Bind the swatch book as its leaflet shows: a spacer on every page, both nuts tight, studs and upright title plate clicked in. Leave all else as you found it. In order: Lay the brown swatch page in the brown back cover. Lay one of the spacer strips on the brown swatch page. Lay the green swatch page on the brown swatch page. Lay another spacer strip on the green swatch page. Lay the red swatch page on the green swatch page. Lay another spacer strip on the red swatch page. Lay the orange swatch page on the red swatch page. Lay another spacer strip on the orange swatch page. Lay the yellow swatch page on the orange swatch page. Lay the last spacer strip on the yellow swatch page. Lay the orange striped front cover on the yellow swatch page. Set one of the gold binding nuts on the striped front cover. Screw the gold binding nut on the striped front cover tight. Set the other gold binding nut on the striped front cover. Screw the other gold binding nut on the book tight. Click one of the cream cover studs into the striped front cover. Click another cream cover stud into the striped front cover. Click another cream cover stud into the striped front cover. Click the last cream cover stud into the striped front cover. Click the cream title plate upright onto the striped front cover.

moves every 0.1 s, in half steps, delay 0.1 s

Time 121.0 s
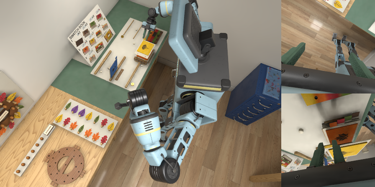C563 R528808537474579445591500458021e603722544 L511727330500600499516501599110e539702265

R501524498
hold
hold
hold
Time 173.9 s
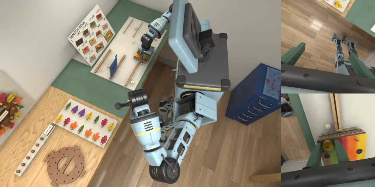C563 R528818493500600500406500535033e582734541 L511727330500600499516501599110e539702266

R500500500500406500500
R503502500500392500500
R500500500500388500500
R499500502500386500500e493490500
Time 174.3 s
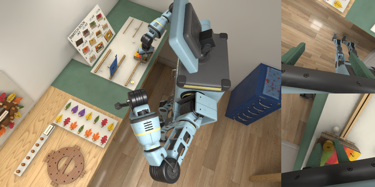C563 R528818493500600499405500467033e582733541 L511727330500600499516501599110e539702265

R500500500500386500500
R498498499500386500500
R501500498500388500500
R500500500500386500500
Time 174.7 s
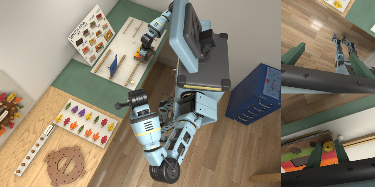C563 R528818493500600499461499408033e581732541 L511727330500600499516501599110e539702265

R500500500500386500500e493490500
R500500500500388500500
R500500500500386500500
R502502501500386500500
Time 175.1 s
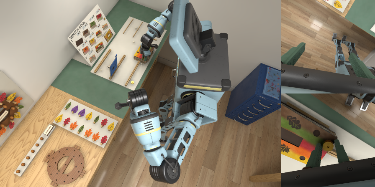C563 R528818493500600499552499415033e580730541 L511727330500600499516501599110e539702265

R500500500500386500500
R500498500500388500500e493490500
R500500500500388500500
R500500500500386500500
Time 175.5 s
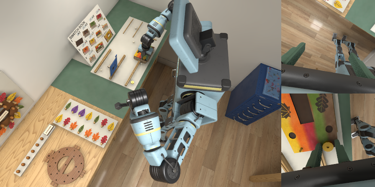C563 R528818493500600500596500472033e579729541 L511727330500600499516501599110e539702265

R500500500500388500500
R500500500500386500500e493490500
R500500500500386500500
R497500500499386502500
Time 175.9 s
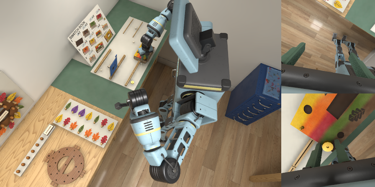C563 R528818493500600500585500552033e578728540 L511727330500600499516501599110e539702265

R500500500500386500500
R502500501502388501500e494490501
R500500500500388500500
R498500499500398500500
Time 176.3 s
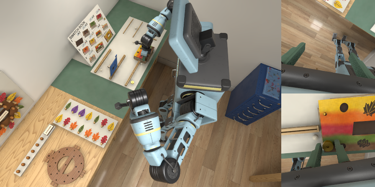C563 R528818493500600500518500598033e577726540 L511727330500600499516501599110e539702265

R498498499500418500500
R500500500500446500500
R500500500500476500500
hold
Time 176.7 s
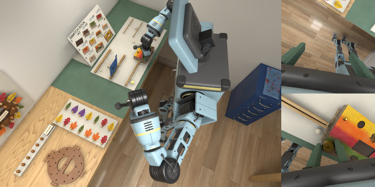C563 R528818493500600500467500594033e576725540 L511727330500600499516501599110e539702265

hold
R500500500500500500468
hold
hold
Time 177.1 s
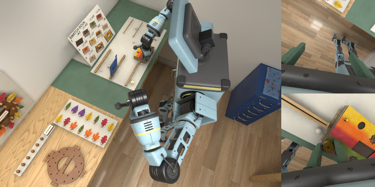C563 R528818493500600500466500594024e576725540 L511727330500600499516501599110e539702265

hold
R502500501500504500500
R502500501500526500500
R502500501500552500500
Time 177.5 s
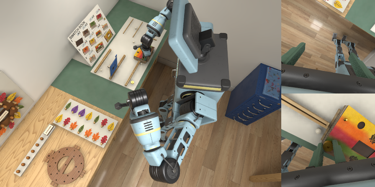C563 R528818493500600500473500596024e576726540 L511727330500600499516501599110e539702265

R500500500500580500500e502498501
R500500500500602500500
R500500500500612500500
R500500500500612500500
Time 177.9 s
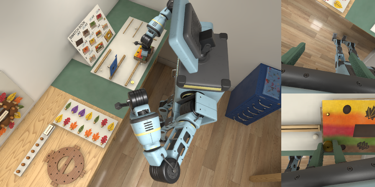C563 R528818493500600500531500595024e576726540 L511727330500600499516501599110e539702265

R500500500500612500500
R500500500500614500500e504504501
R500500500500614500500
R500500500500614500500
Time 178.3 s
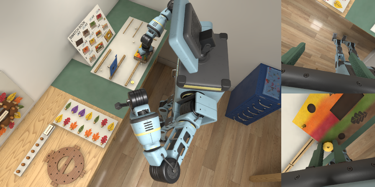C563 R528818493500600500595500531024e578728540 L511727330500600499516501599110e539702265

R500500500500612500500
R500500500500612500500e502500501
R500500500500614500500
R500500500500614500500
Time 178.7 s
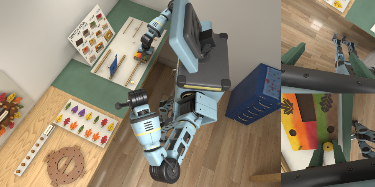C563 R528818493500600500591500459024e579729541 L511727330500600499516501599110e539702265

R498500499500612500500
R500500500500612500500
R500500500500614500500
R500500500500614500500e503502500
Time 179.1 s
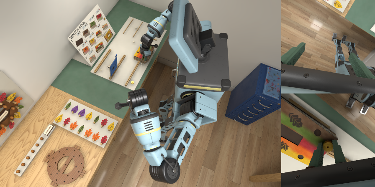C563 R528818493500600499531499405024e580731541 L511727330500600499516501599110e539702265

R500500500500614500500
R499500502500614500500
R499500502500614500500
R499500502500614500500
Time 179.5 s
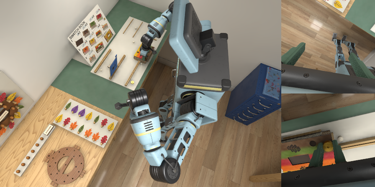C563 R528818493500600499450499413024e581732541 L511727330500600499516501599110e539702265

R499500502500612500500e500502500
R499500502500612500500
R499500502500614500500
R499500502500610500500
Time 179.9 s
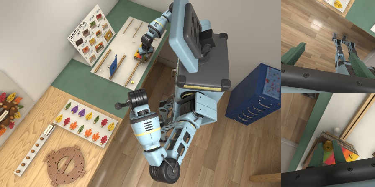C563 R528818493500600499402499479024e581733541 L511727330500600499516501599110e539702265

R500500503500592500500
R500500503500570500500e500498500
R500500503500538500500
hold
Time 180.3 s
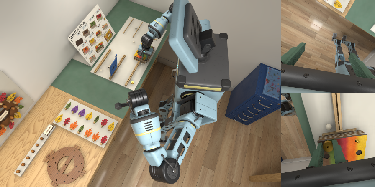C563 R528818493499600500408500539024e582734540 L511727330500600499516501599110e539702265

R500500503500502500500
hold
R500500503500500500510
R500500503500500500509
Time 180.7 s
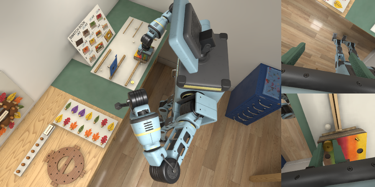C563 R528818493499600500409500541024e582734540 L511727330500600499516501599110e539702265

hold
R500500500500498500500
R500500497500494500500
R500500497500474500500
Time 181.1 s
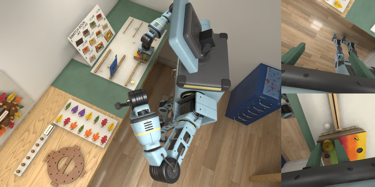C563 R528818493499600500409500541033e582734541 L511727330500600499516501599110e539702265

R500500500500448500500
R500500500500420500500
R500500500500398500500
R500500500500388500500
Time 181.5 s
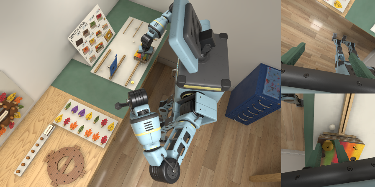C563 R528818493499600500400499496033e582733541 L511727330500600499516501599110e539702265

R500500500500386500500e493490500
R500500500500386500500
R500500500500386500500
R503502500500386500500
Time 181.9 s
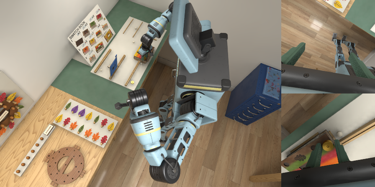C563 R528818493500600499436499423033e581732541 L511727330500600499516501599110e539702265

R500500500500388500500
R500500500500388500500e493490500
R500500500500386500500
R498500499502386501500
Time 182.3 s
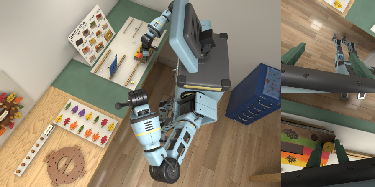C563 R528818493500600499514499401033e580731541 L511727330500600499516501599110e539702265

R500500500500386500500
R500500500500386500500e493492500
R500500500500386500500
R500500500500386500500
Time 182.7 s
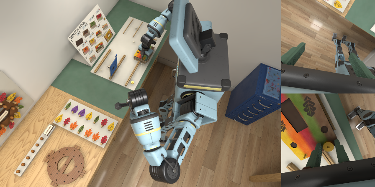C563 R528818493500600499583500444033e579730541 L511727330500600499516501599110e539702265

R500500500500386500500
R502500501502386501500e494490501
R500500500502386501500
R500500500500388500500
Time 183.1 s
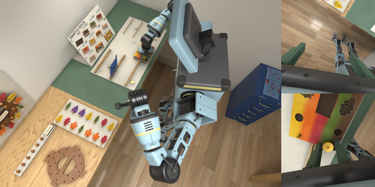C563 R528818493500600500597500526033e578728541 L511727330500600499516501599110e539702265

R500498500500388500500
R500500500500386500500
R500500500500386500500e494490498
R500500500500386500500
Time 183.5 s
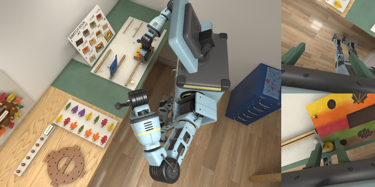C563 R528818493500600500536500593033e577727540 L511727330500600499516501599110e539702265

R498500499500392500500
R500502500500408500500
R500500500500432500500
R502500501500462500500
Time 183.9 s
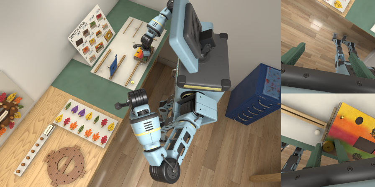C563 R528818493500600500474500597033e576726540 L511727330500600499516501599110e539702265

R500500500
R500498500500498500500
hold
R500500500500500500468
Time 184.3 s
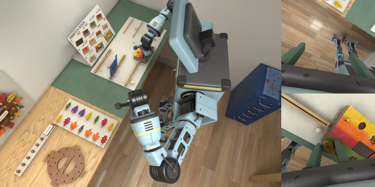C563 R528818493500600500464500593033e576726540 L511727330500600499516501599110e539702265

hold
hold
hold
R500500500500504500500
R500500500500526500500e496496499
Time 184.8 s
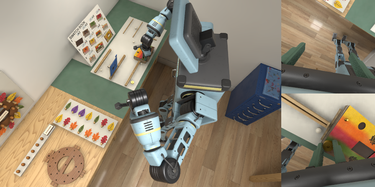C563 R528818493500600500464500593024e577726540 L511727330500600499516501599110e539702265

R500500500500554500500
R500500500500582500500
R500500500500602500500
R500500500500610500500
